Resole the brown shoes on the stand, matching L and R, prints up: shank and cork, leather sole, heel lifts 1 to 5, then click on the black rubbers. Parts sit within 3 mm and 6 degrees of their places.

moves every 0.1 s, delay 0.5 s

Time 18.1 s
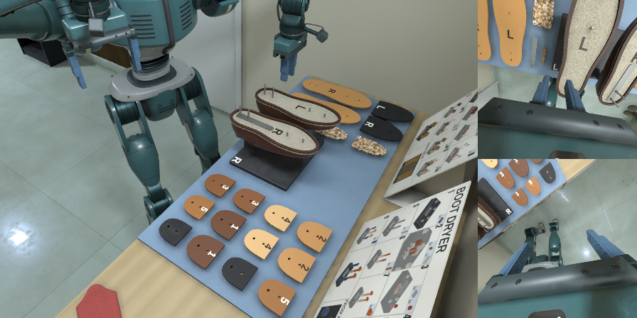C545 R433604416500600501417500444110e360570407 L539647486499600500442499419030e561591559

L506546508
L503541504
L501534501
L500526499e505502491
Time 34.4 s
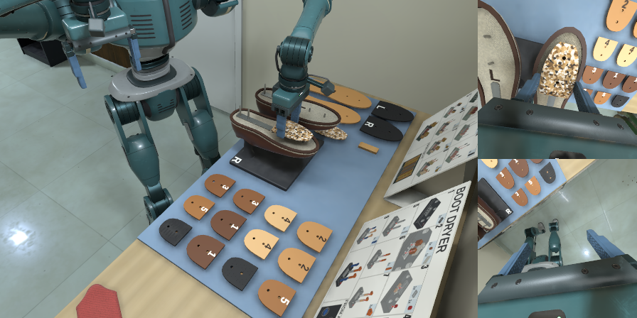C545 R433604416500600501417500444110e360570407 L532654431500600500442500418065e554588502

hold
hold
hold
hold
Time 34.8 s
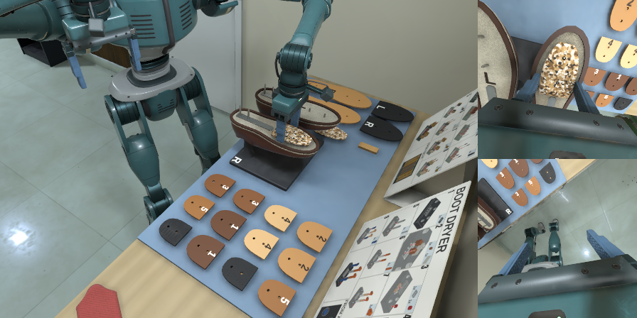C545 R433604416500600501417500444110e360570407 L532658431500600501442501418065e554589501

hold
L500500500500500501510
hold
L500500500500500500500
hold
L500495501
L502488502
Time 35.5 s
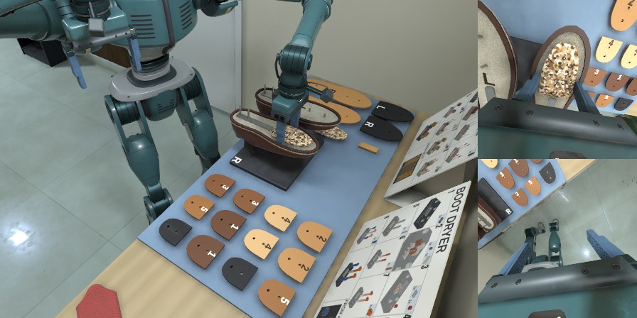C545 R433604416500600501417500444110e360570407 L532658431500600501442501418066e554590501

L507483508
L515484518
L523489528
L529493535
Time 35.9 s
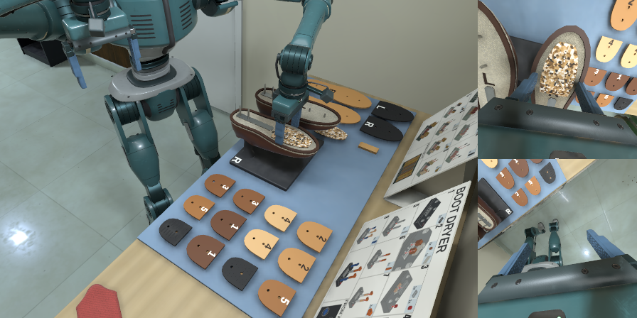C545 R433604416500600501417500444110e360570407 L532658431500600501442500418075e554589502

L533496539
L533499540500501500500e509498544
L533500540
L533500540
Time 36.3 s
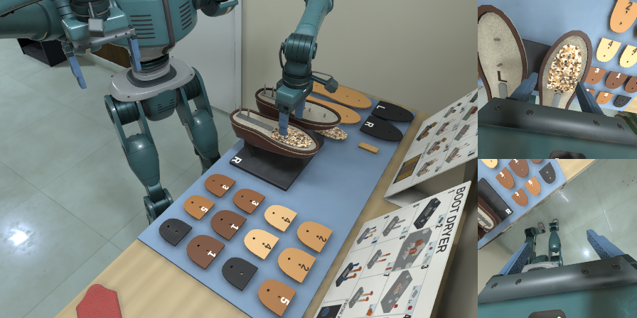C545 R432604416500600501417500444110e360570407 L536651436500600501442500418075e558587510

L534502540
L533505540
L531513538
L527523533
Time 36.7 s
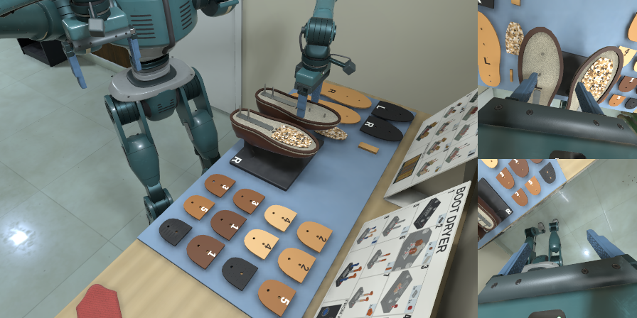C545 R433604416500600501417500444110e360570407 L551650453499600500442500419075e563587529

L521534525
L514542516
L508545508e500509500
L503544503e501508494
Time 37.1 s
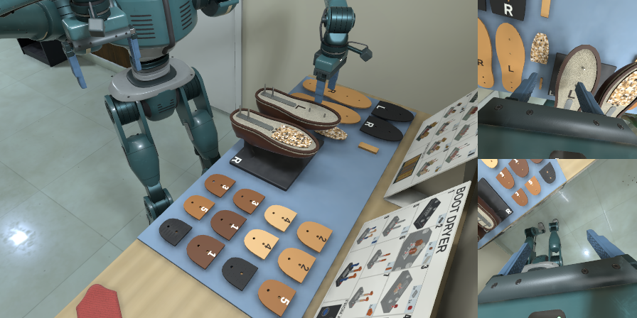C545 R433604416500600501417500444110e360570407 L566651470499600500442500419075e563590546

L500538500e501508493
L500532500
L500524499
L500516499
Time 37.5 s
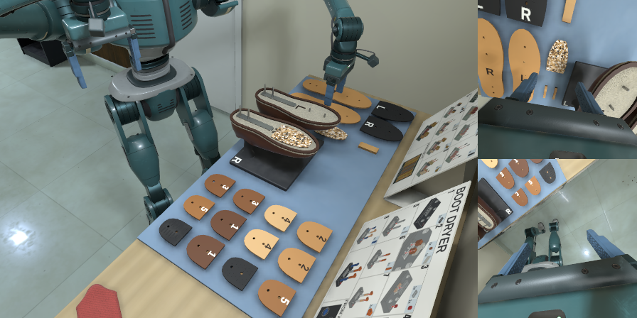C545 R433604416500600501417500444110e360570407 L574667479499600500442500419075e563595551

L500510500
L500505500
L500502500
L500501500
